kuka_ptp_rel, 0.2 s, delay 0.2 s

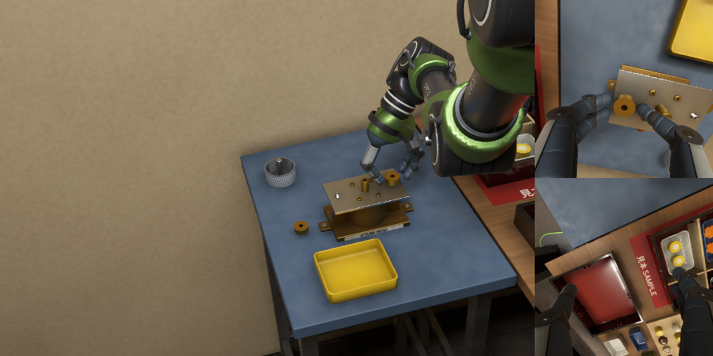R joints -27 50 30 19 -116 30, 587 72 195, 0 0 -100, 100 0 0, 126, tips 0 -75 146, 12 74 147, -12 74 147. L joints 5 28 55 -36 -96 -70, 596 327 99, 1 -3 -100, -42 91 -3, 34, tips 0 26 145, 12 -25 146, -12 -25 146. Torso joints 833. Base. Camera -458 371 965, 76 15 -63, 10 -99 -11

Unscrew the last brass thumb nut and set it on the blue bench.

R: PTP_REL {A1 0.02, A2 0.11, A3 -0.24, A4 -0.02, A5 0.11, A6 -0.06}
L: PTP_REL {A1 1.45, A2 -4.17, A3 5.85, A4 6.43, A5 13.55, A6 -23.50}
L: GRIP(26.7)
L: SET_thumb({thumb_x 0.0, thumb_y -4.4, thumb_z 0.1})
L: SET_index({index_x 0.0, index_y 3.8, index_z 0.0})
L: SET_middle({middle_x 0.0, middle_y 5.1, middle_z 0.1})
